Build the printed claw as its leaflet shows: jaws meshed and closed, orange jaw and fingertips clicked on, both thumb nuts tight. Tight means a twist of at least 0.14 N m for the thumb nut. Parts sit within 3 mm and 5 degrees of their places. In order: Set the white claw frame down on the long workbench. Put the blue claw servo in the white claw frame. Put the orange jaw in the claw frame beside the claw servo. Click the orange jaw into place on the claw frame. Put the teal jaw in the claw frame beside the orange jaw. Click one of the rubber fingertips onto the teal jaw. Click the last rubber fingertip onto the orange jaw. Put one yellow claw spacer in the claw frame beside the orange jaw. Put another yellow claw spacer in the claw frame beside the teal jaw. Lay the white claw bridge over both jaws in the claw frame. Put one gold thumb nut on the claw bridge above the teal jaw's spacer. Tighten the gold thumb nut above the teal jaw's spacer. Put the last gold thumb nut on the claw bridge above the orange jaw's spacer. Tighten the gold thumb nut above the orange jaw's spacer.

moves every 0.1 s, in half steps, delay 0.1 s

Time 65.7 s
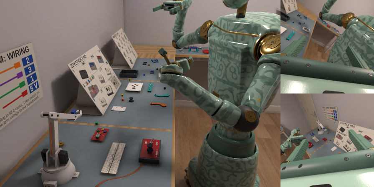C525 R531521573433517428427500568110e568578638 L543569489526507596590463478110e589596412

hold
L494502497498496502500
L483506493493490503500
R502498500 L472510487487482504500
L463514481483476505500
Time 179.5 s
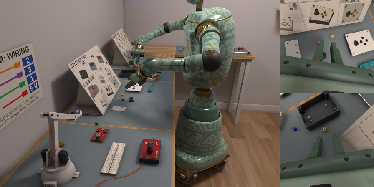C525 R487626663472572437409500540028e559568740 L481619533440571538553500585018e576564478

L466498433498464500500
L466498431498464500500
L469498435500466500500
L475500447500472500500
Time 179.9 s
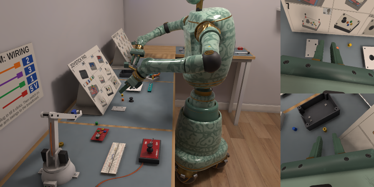C525 R487626663472572437409500540028e559568740 L473619518432571520528500596018e575565478

L481498460498478502500
L489498480498488502500
hold
hold
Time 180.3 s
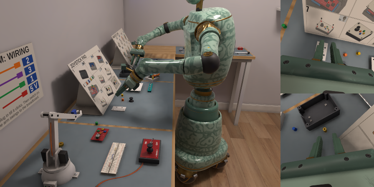C525 R487626663472572437409500540028e559568740 L469619511430571511516500599018e574566479

R499500494
R492504466e476502485
R484510440e458510472
R485516446e465514471
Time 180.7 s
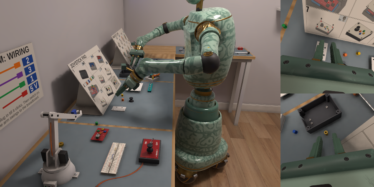C525 R485627658472572436408500540028e557568739 L470619511430571510516501599018e574566479

R493520470498500500500
R500520488
R501520494500500500500 L502498500
R498516498
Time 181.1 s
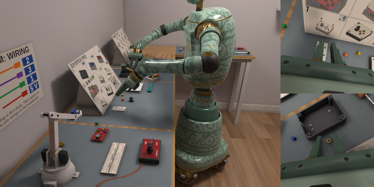C525 R484631652472571436408500540028e552571734 L470619511430571511516501599018e574566479

R500512500
R502506500
R502502500
hold
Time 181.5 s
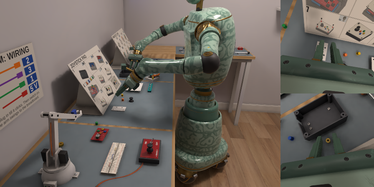C525 R484633652472572436408500540028e551573734 L470619511430571511516501599018e574566479

R500500500500500500472
hold
hold
hold
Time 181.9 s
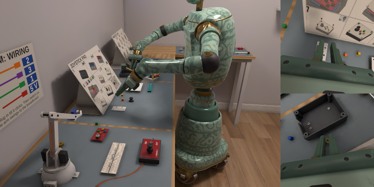C525 R484634652472572436408500540011e551573734 L469619511430571511516501599018e574566479

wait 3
R503476496
R508454489500498500500
R525446472500494500500
R539444452498490500500
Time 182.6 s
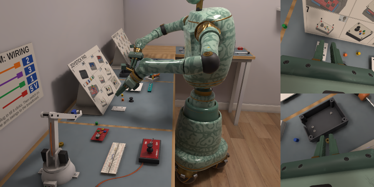C525 R485627650473572436408500539011e551571734 L469619511430571511516501599018e574566479

R552452438498488500500
R560464430500486500500
R560472430500486500500
R559478432498488498500
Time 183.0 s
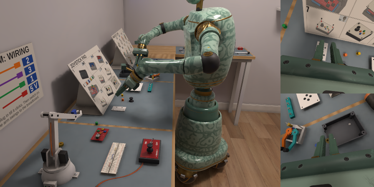C525 R497618637478572434405500531011e549568734 L470619511430571511516501599018e574566479

R549490442498490500500
R539502456500492500500e479504480
R523504476500494500500
hold
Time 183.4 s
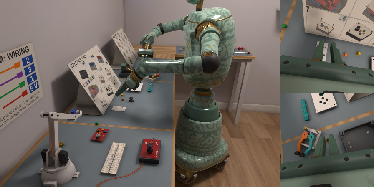C525 R506617625483572432403500524011e544569730 L470619511430571511516501599018e574566479

hold
hold
R512500470
R523502443
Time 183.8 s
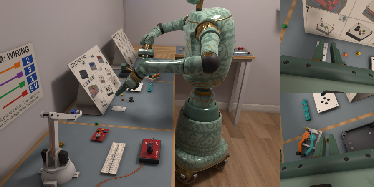C525 R507617624483572432403500524011e544569729 L469618511430571511516501599018e574566479

R522502445
R517500462500498500500
R513502474
R509506481
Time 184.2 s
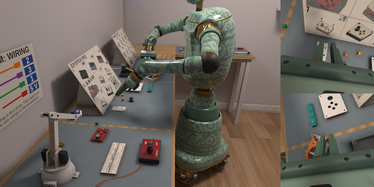C525 R511617614484572432403500523011e539572722 L469619511430571511516501599018e574566479

R506508487
R503506494
R502504498
R502502500
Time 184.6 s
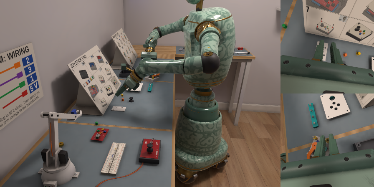C525 R512619611484572432403500523011e537574720 L469619511430571511516501599018e574566479

hold
R500500500
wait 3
R502500500
R500502500
R500504500
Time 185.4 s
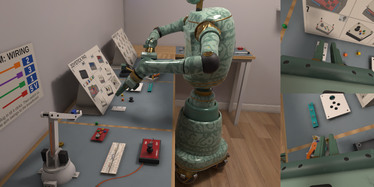C525 R512619611484572432403500523011e537575720 L470619511430571511516501599018e574566479

R502506500
R502506500
R500506498
R500506498
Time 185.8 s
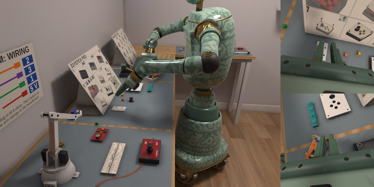C525 R512621611484572432403500523011e538575719 L470619511430571511516501599018e574566479

R500504498
R502506500
R502510500
R502510502
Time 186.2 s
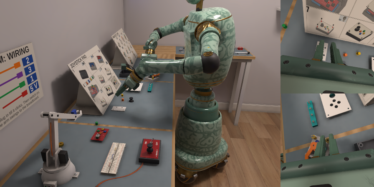C525 R512622611484572432403500523011e538576719 L469619511430571511516501599018e574566479

R502510500
R500510500
R500510500
R502510500
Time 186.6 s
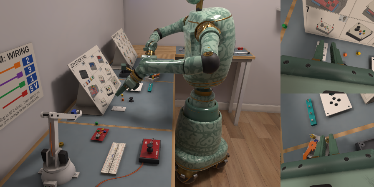C525 R512625611484572432403500523011e538578719 L470619511430571511516501599018e574566479

R502510500
R500510500
R500510500
R500508500
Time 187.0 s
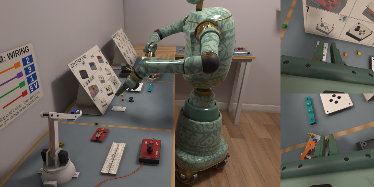C525 R512627611484572432403500523011e539579719 L470619511430571511516501599018e574566479

R502506502
R502504502
R500504500
R500506500
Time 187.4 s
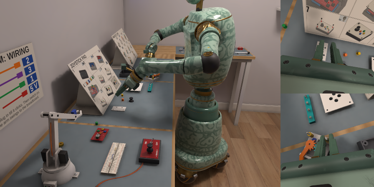C525 R512629611484571432403500523011e539580719 L470619511430571511516501599018e574566479

R502508500
R500500500
hold
hold
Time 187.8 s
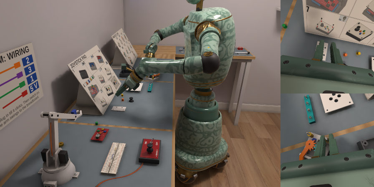C525 R512629611484571432403500523011e539580719 L470619511430571511516501599018e574566479

hold
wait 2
R502500500500500500510
R502500500500500500508
hold
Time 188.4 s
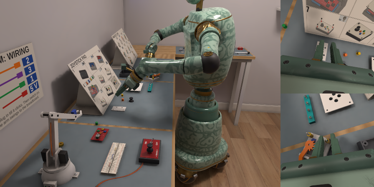C525 R512629611484572432403500523021e539580718 L469619511430571511516501599018e574566479

hold
R500494500
R500486500
R502472502
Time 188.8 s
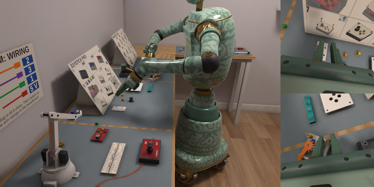C525 R512628611484572432403500523019e539580718 L469619511430571511516501599018e574566479

R501454506
R503452517
R510466536
R511484543
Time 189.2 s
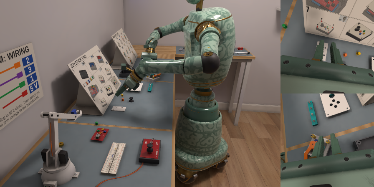C525 R513619614484572432403500523019e539575721 L469619511430571511516501599018e574566479

R507494526
hold
hold
hold
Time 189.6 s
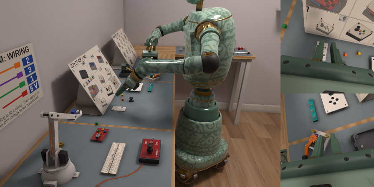C525 R514618619484572432403500523019e543573726 L470619511430571511516501599018e574566479

R495498526504498499500 L513520494500500502540
R488496553510494500500 L525544486502500502540
R482494574514490499500 L530552481502500502539
R480494590518486499500 L530548483
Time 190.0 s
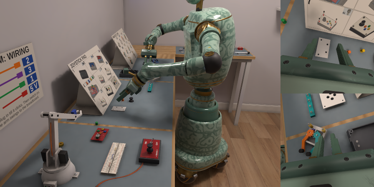C525 R512618626487575435402499520019e544570729 L473625509429570511516500599062e576566478

R478494598520484500500 L518528491500498502500
R477494602520486500500
R477492602520486502500
R476492599520486502500
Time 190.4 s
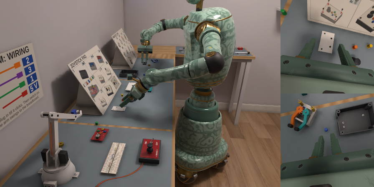C525 R507617648493584446400497509019e551561737 L476630507428569510515500599062e579566478

R475492601522486502500e521466518
R478494598522486502500
R481494582518488501500
R487496563514492501500
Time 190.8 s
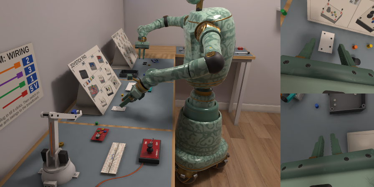C525 R502615669496591458400495498019e556555741 L476630507429569510515500599062e579566478

R492498535508496501500
hold
hold
hold
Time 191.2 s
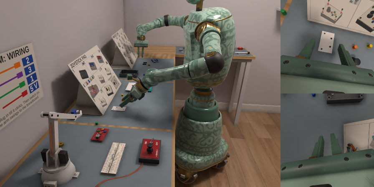C525 R501615675497592462400494494019e558553742 L476630507429569510515500599062e579566478

L485502503
L471508505
L471516505500502500500
L477520504
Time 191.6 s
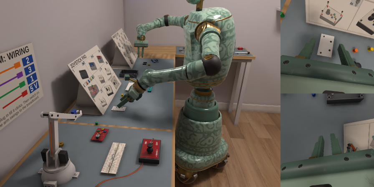C525 R501615675497592462400495495019e558553742 L472632508429569511515500599062e576569479

L487520502
L496520501
L500516500
L502510500
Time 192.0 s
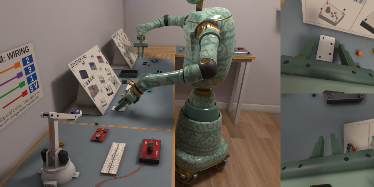C525 R501615675497592462400494495019e558553742 L469636508429569511516500599062e574574481

L502506500
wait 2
L500500500500500500460
L500500500500500500460
L502498500500500500460
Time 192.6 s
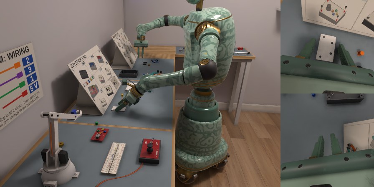C525 R501615675497592462400494495019e558553742 L469638508429569511516500599062e574575481

L502498500
hold
hold
L500500500500500500460
L500500500500500500490
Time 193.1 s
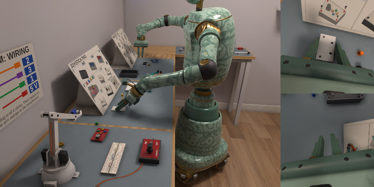C525 R501615675497592462400494495019e558553742 L469638508429569511516500599044e574575481

L500500500500500500490
L500500500500500500490
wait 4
L504476509500504500500
L506454523500508500500
L511446553500516500500
L515450582500524500500
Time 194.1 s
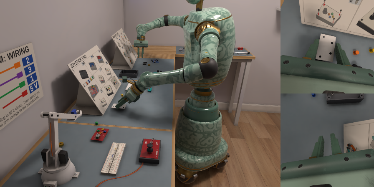C525 R501615675497592462400495495019e558553742 L470633511429569513519501598044e574573480

L519458595500528500500
L520466599500530498500
L522472604500530498500
L521474606500528500500e474508509
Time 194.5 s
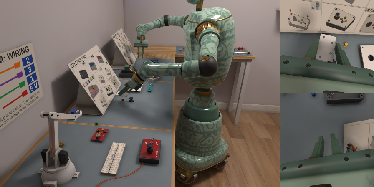C525 R501615675497592462400495495019e558553742 L474623530433570526538501593044e572571480

L523474606502528500500e471512513
L524476604500530498500
L522476602500530498500
L522476602500530500500
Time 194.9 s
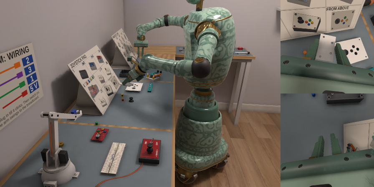C525 R501615675497592462400494495019e558553742 L479618553441570540557500582044e566574484

L524476604500528500500
L526480604500528498500
L524484602500528498500
L523490598500528500500
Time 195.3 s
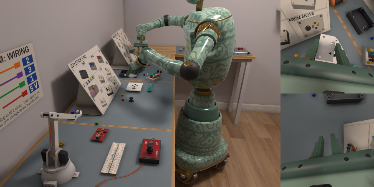C525 R501615675497592462400495495019e558553742 L484613576452570552573500568044e556580491

L519494583500524500500
L517498562500518500500
L510498534500510500500
hold
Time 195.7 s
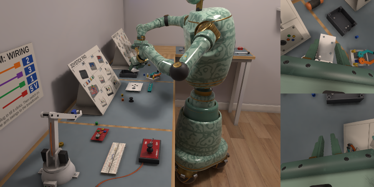C525 R501615675497592462400495495019e558553742 L489612595462571560584500553044e546584500

hold
hold
B499500500
B493500505
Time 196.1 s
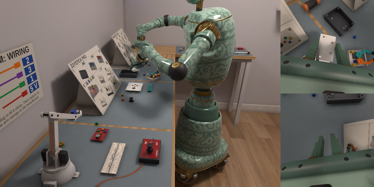C525 R501615675497592462400494495019e558553742 L489612596463571560585500552044e545584501

R502498500 B482501513
B469501521
B457501529
B449501535
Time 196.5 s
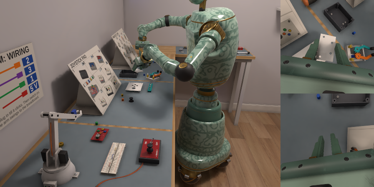C525 R506615671499592462401495491019e561553740 L497612591461571559583500556044e557584498

B443501539
B439501541
L504498501 B440501541
B442501540
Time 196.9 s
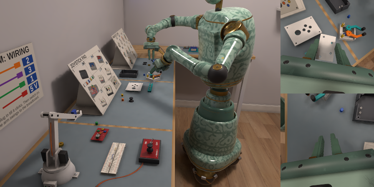C525 R525615657503592462402495479019e571553732 L525612577454571554576500565044e596584492

B448501535
B457501529
B468501522
B480501513
